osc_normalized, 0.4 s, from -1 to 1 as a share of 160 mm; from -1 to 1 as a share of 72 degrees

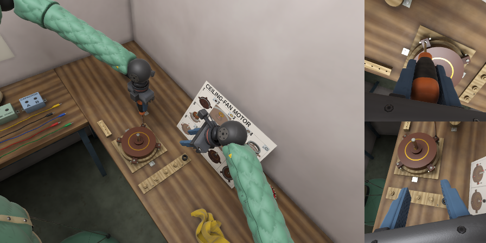R 691 49 1102, -22 62 -76, 94 35 1, 46. L 655 319 1027, -1 0 -100, 21 -98 0, 29. Base. Camera 370 -218 1801, 41 40 -82, 79 -60 10

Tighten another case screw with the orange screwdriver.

[0.000, 0.000, 0.000, 0.000, 0.000, 0.000, 0.16, 0.005, -0.005, -0.001, -0.006, 0.001, -0.637, 0.65, 0.000, 0.000, 0.000]
